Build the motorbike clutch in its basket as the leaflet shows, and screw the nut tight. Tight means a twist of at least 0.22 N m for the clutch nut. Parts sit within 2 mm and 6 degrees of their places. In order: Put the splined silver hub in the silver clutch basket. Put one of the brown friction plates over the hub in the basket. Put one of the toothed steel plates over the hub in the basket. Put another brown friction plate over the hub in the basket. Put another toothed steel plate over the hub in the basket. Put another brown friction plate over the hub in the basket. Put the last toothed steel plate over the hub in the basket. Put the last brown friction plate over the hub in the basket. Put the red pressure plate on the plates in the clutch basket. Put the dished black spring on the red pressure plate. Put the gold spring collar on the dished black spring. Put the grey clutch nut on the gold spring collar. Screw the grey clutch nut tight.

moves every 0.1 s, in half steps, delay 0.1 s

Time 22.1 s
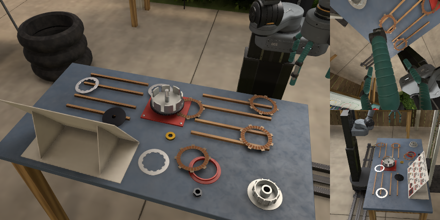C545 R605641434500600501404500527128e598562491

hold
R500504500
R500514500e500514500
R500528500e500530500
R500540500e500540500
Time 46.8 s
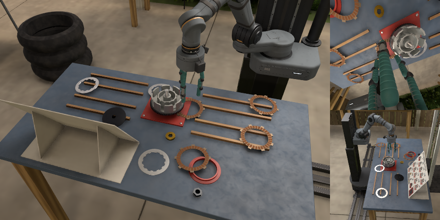C545 R520690465499600498400499498063e560602508

R585532443500494498500
R587532443500492500500
R585530445500492500500
R585530443500492498500
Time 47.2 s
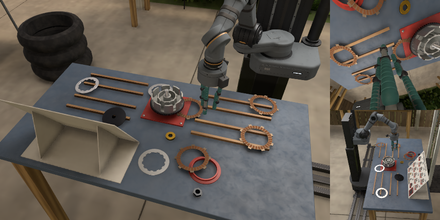C545 R539697452499600499400499492040e567601500

R585532443500492498500
R585534443500492500500
R583532447500494500500
R573528453498494500500
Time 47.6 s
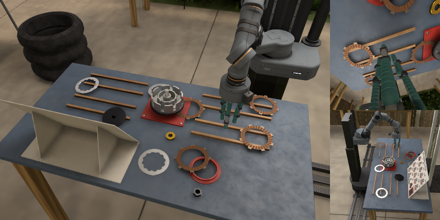C545 R558704440500600500401500487040e575603490

R558526461498494500500
R536522476
R516516488
R504510498
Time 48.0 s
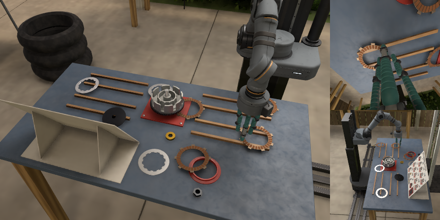C545 R570710432499600500401499483040e581606482

R500506500
hold
hold
hold
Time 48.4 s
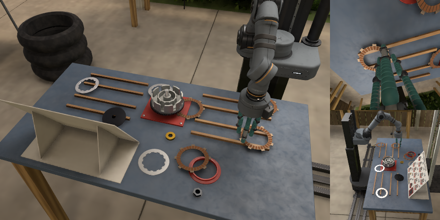C545 R571711431499600500401499483040e581606481

hold
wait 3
R498516502502500498500
R496530506
R496526504502500500500
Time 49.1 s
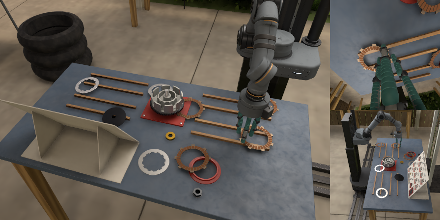C545 R571713432500600500401500483040e580607480

R500516502
R502510500
hold
hold
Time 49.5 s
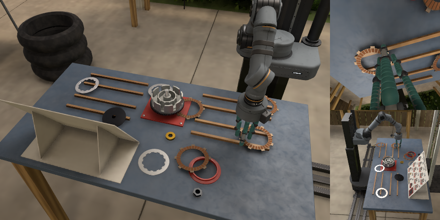C545 R571717432500600501401500483040e580609478

hold
R500500500500500500469
hold
hold
hold
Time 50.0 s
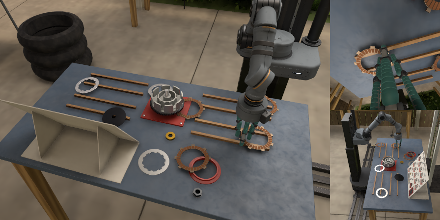C545 R571717432500600501401500483035e580609478

hold
hold
hold
hold
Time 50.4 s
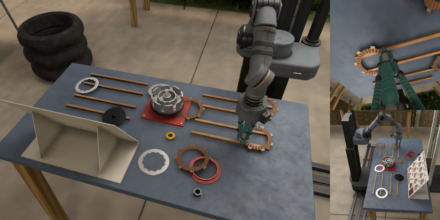C545 R571717432500600501401500483020e580609478

hold
hold
R486478506500498500500e492498518
R470456514500496500500
R446448527500494498500
